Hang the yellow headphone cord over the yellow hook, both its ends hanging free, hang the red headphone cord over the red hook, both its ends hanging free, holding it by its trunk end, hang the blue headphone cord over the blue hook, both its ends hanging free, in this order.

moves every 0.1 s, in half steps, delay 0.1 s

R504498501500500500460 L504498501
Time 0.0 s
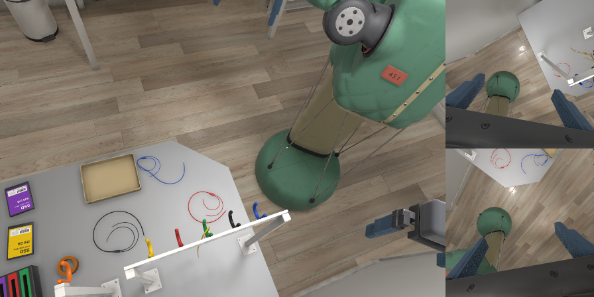C563 R524599380500600500406500535110e521567505 L589610267500600500406500535110e714543293

R503502492498502499460
R501510479497508501460
R497522456496514501460
R494534434492520499460
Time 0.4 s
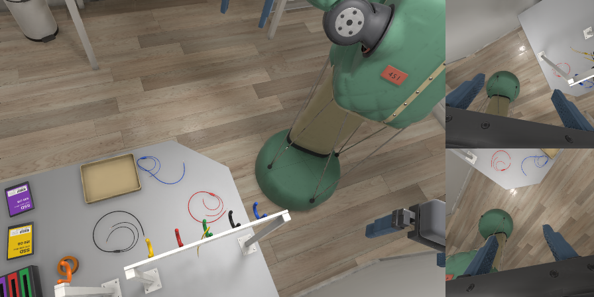C563 R524601375500600498409501540062e520565501 L589610267500600500406500535110e714543293

R491544418490524499462
R487550411487526500500
R488550409487528500500e480468425
R488550409487530500500e484466420
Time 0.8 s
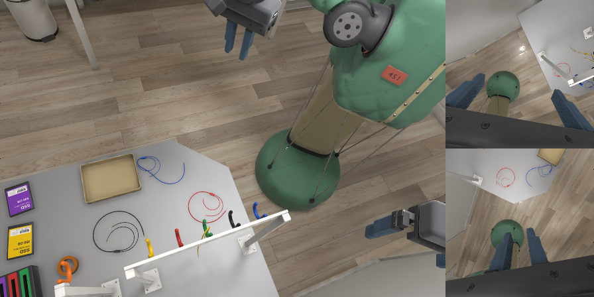C563 R521612357500600491418505556024e516559489 L589610267500600500406500535110e714543293

R490548409487528500500e484468415
R489550407487528500500e483472411
R489550407485528499500e486472408
R487552406485530499500
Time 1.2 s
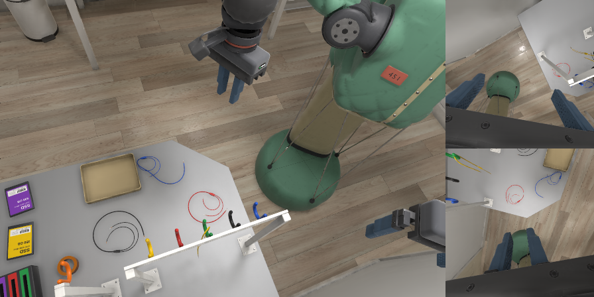C563 R518623337498599484431511572024e514551472 L589610267500600500406500535110e714543293

R486548408487528500500
R486550408487528500500 L503496503
R487550406485528499500
R489550407485528499500
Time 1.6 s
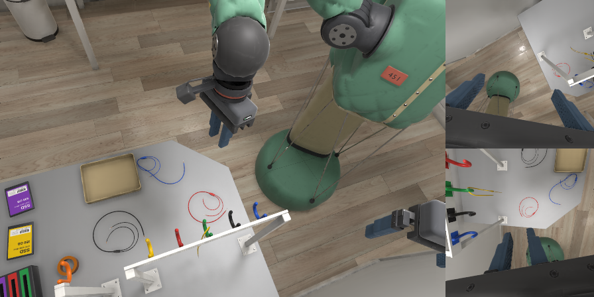C563 R514635317495597476447517583024e514546453 L589610267500600500406500535110e714543293

R489546411487528500500e480508395
R489542418489526500500e473522403
R489534435490520499500e468536425
R495522456492514499500e475530444
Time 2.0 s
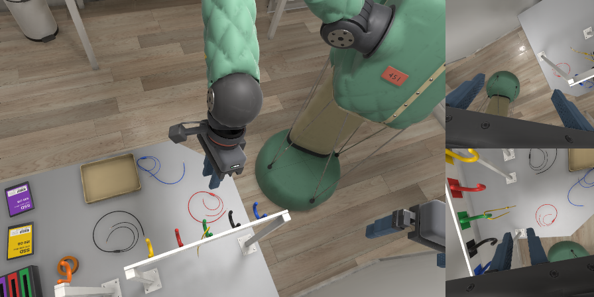C563 R512645300491595471463524590024e510548436 L589610267500600500406500535110e714543293

R497508478494508500500e486518463
Re494508475
hold
hold
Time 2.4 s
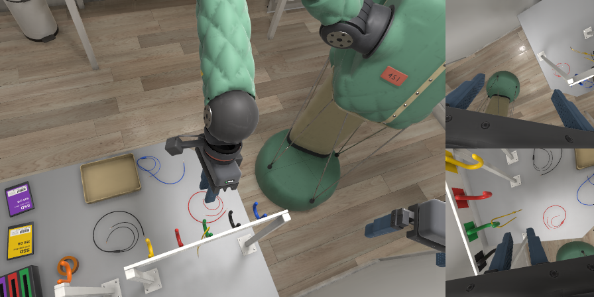C563 R511646297490595469467526591024e509550433 L589610267500600500406500535110e714543294

hold
hold
R502498501
R503494503
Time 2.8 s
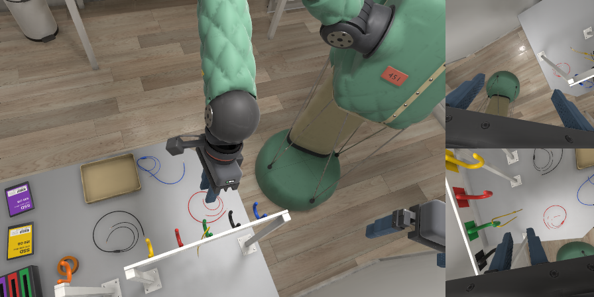C563 R511646296490595469467526591024e509550433 L589610267500600500406500535110e714543293

hold
hold
hold
hold
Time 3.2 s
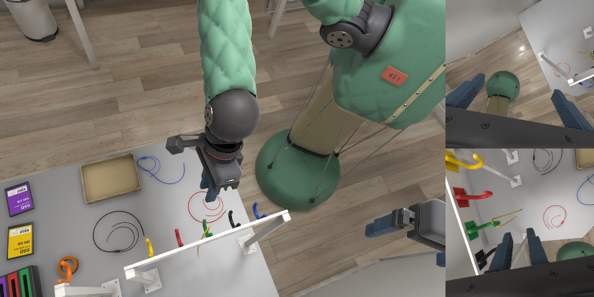C563 R511646297490595469467526591024e509550434 L589610267500600500406500535110e714543294

R508502488
R513508475
R520512461e484524439
R523516453e479534433
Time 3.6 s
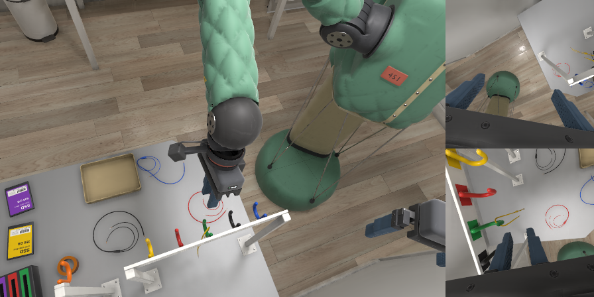C563 R513648292490595469466526591024e509550428 L589610267500600500406500535110e714543293

R519522458e488524432
R513524469e496514439
R508524477e485528452
R504526484e473546463
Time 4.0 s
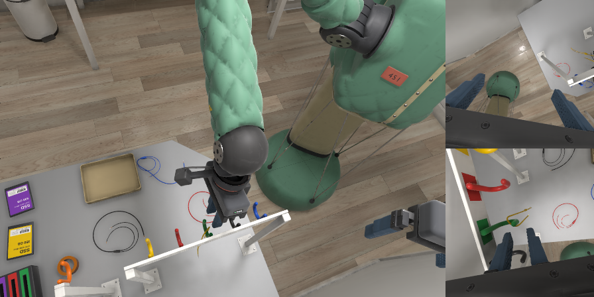C563 R516654284490595469467526591024e507554419 L589610267500600500406500535110e714543294

R501526492e477540468
R500522494e488524468
R501510496e495514473
R504500499e499508478
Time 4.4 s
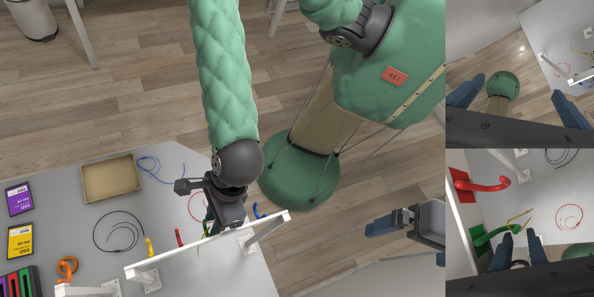C563 R515659282490595469467526591024e504558416 L589610267500600500406500535110e714543294

Re499508480
R504494501500502500476
hold
hold
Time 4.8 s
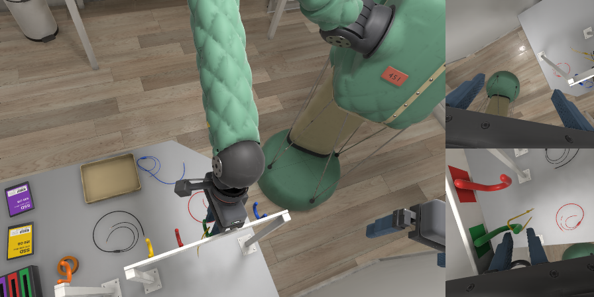C563 R515658282490595469467526591020e504558416 L589610267500600500406500535110e714543294

hold
hold
hold
hold
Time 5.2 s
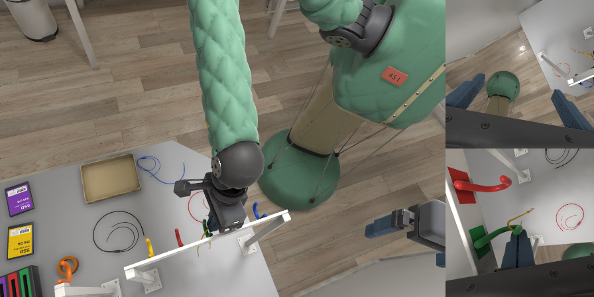C563 R515659282490595469467526591001e504558416 L589610267500600500406500535110e714543294

hold
hold
hold
R505496504
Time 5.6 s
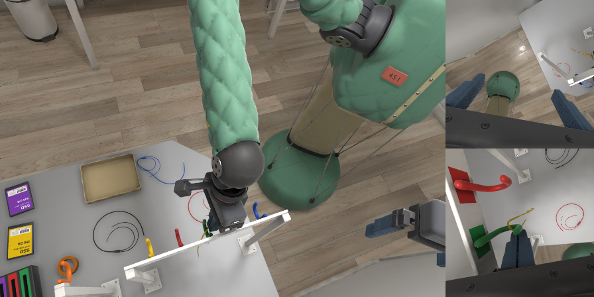C563 R515659282490595469467526591001e504558416 L589610267500600500406500535110e714543294

hold
hold
hold
hold
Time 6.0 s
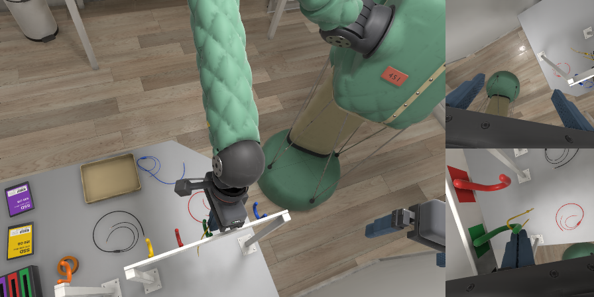C563 R515658282490595469467526591001e504558416 L589610267500600500406500535110e714543294

hold
hold
R505480504501498498500
R506462508504498495500
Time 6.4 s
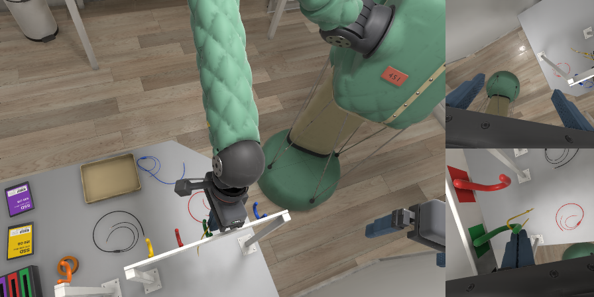C563 R516657282491595469467526591001e504558417 L589610267500600500406500535110e714543294

R504446512505498493500
R502442518506498489500
R488450538509496482500
R470470555511492474500
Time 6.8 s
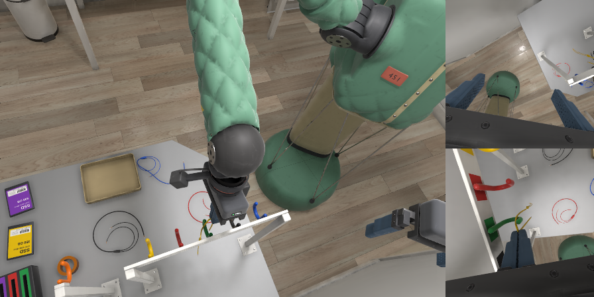C563 R515647286499596474467525591001e502561424 L589610267500600500406500535110e714543294

R442486543515492471500
R424492515514492473500
R418496486513494475500
R418496468512494479500 L505498498
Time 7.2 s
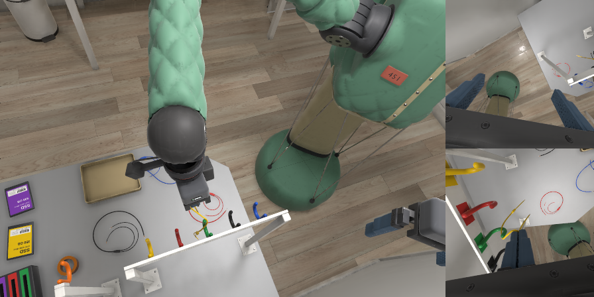C563 R500645291520597483467523592001e495572425 L589610267500600500406500535110e714543293

R420496463511496483500
R429494468507496486500
R445494480504498489500
R459494490503500492500
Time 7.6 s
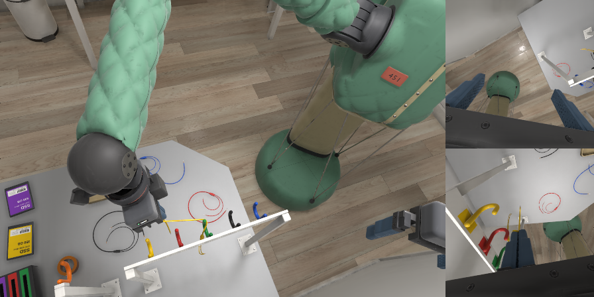C563 R485645283533594491466521592001e494576413 L590610266500600500406500535110e714543294

R476496496
hold
hold
L506498500
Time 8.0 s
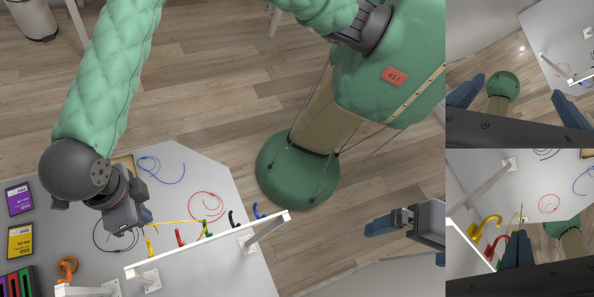C563 R482645283534593491467521592001e494577411 L589610267500600500406500535110e714543294

R506494502
hold
R503496503
R503496503
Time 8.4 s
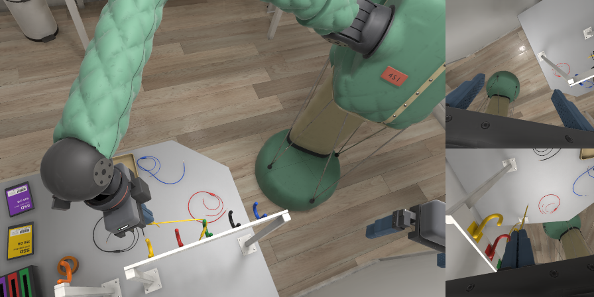C563 R482645283534594491467521592001e494577411 L589610267500600500406500535110e714543293

hold
hold
hold
hold
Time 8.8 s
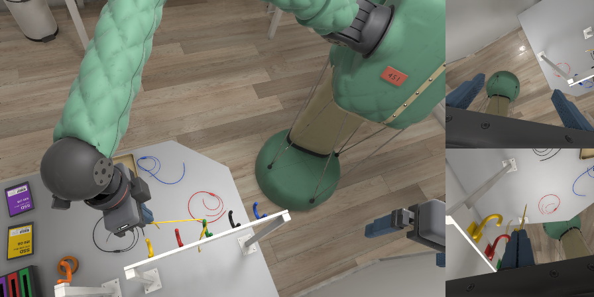C563 R482645283534594491467521592001e494577411 L589610267500600500406500535110e714543293

hold
hold
hold
hold
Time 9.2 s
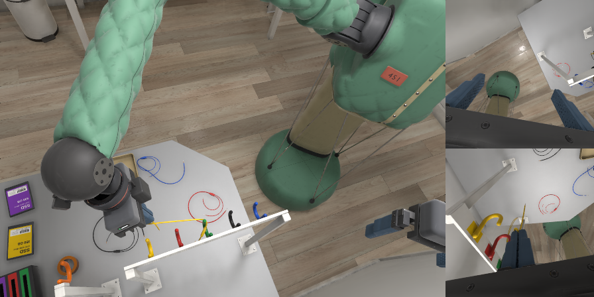C563 R482645283534594491467521592001e494577411 L589610267500600500406500535110e714543293

hold
hold
hold
hold
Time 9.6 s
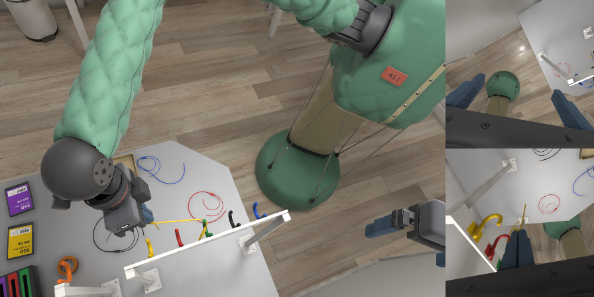C563 R482645283534594491467521592001e494577411 L589610267500600500406500535110e714543293

hold
hold
hold
hold
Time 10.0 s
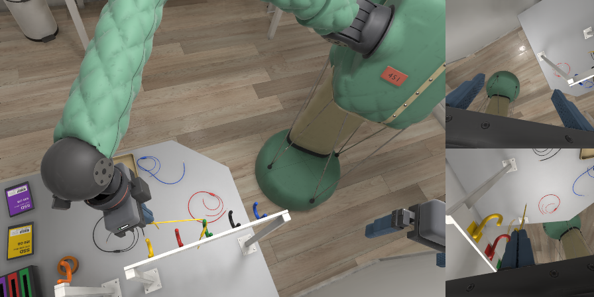C563 R482645283534594491467521592001e494577411 L589610267500600500406500535110e714543293

hold
hold
hold
hold
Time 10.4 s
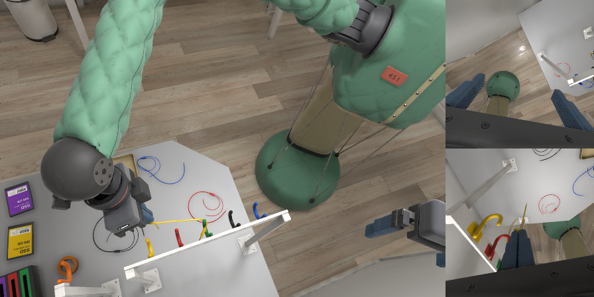C563 R482645283534594491467521592001e494577411 L589610267500600500406500535110e714543293

hold
hold
hold
hold
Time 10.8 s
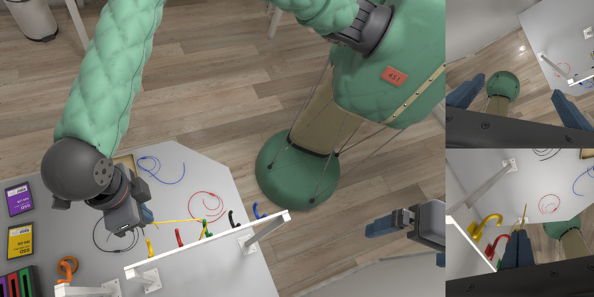C563 R482645283534594491467521592001e494577411 L589610267500600500406500535110e714543293

hold
hold
hold
hold
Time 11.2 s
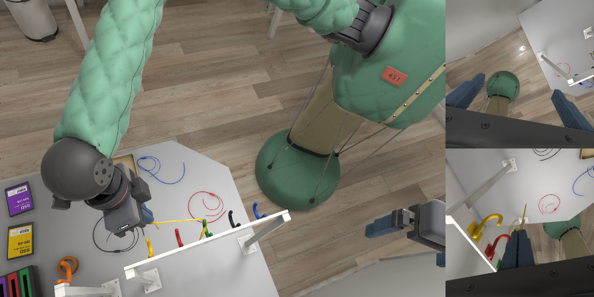C563 R482645283534594491467521592001e494577411 L589610267500600500406500535110e714543293

hold
hold
R511478504
R520460505
R530438506
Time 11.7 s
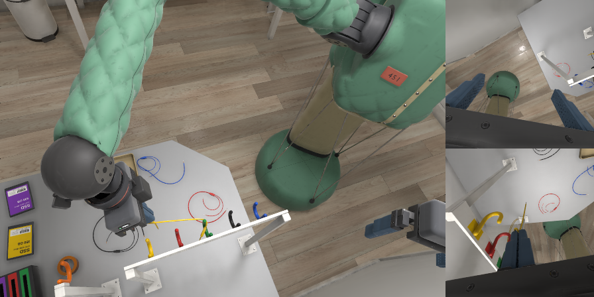C563 R484642283534594491467521592001e495575412 L589610267500600500406500535110e714543293

R540426508 L506496502
R551426506
R558436504
R561446503
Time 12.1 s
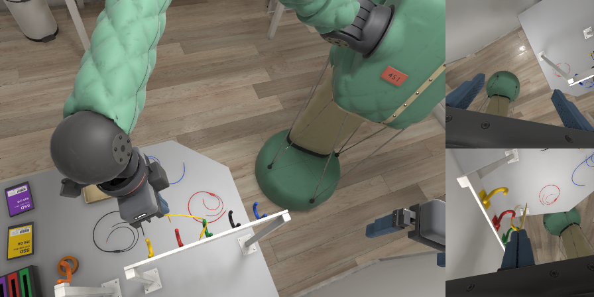C563 R493628284534594491467521592001e497569415 L589610267500600500406500535110e714543293

R563450503
R552452510
R537450515
R521454518
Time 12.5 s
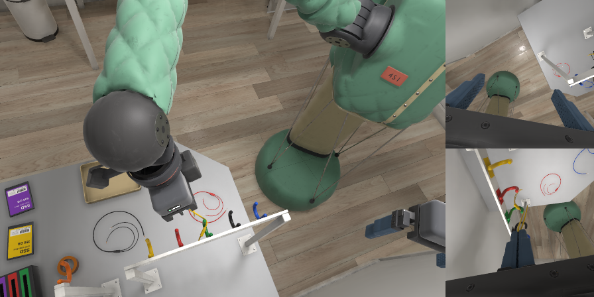C563 R503618285534594491467521592001e500564418 L589610267500600500406500535110e714543293

R511462517
R506478513
R504490506
hold
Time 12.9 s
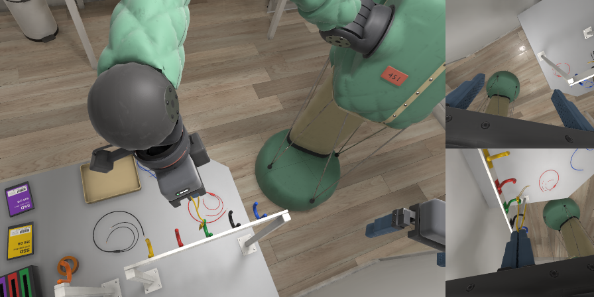C563 R504613288534594491467521592001e500563420 L589610267500600500406500535110e714543293

hold
hold
hold
hold
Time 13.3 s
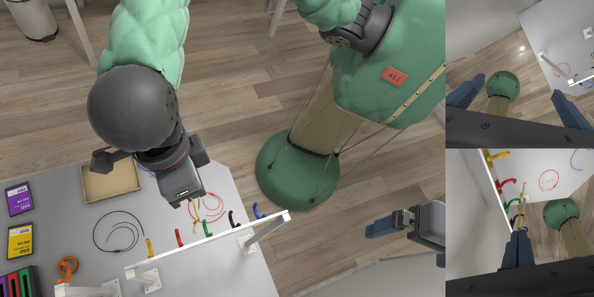C563 R504614287534594491467521592001e500563420 L589610267500600500406500535110e714543293

hold
hold
hold
hold
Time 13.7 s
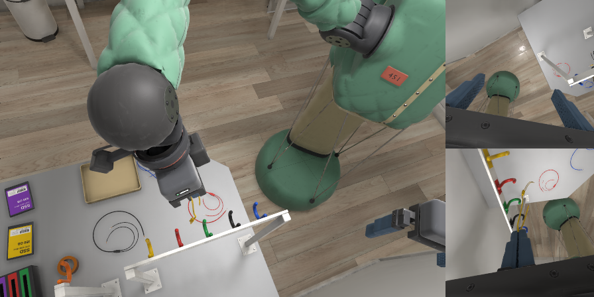C563 R504614288534594491467521592001e500563420 L589610267500600500406500535110e714543293

hold
hold
hold
hold
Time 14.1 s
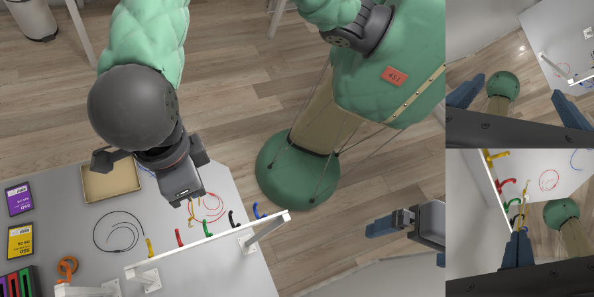C563 R504613287534594491467521592001e500563420 L589610267500600500406500535110e714543293

hold
hold
hold
hold
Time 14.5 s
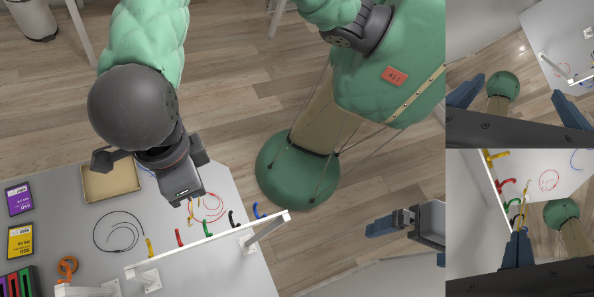C563 R504614287534594491467521592001e500563420 L589610267500600500406500535110e714543293

hold
R492506506
R478518509
R462534512
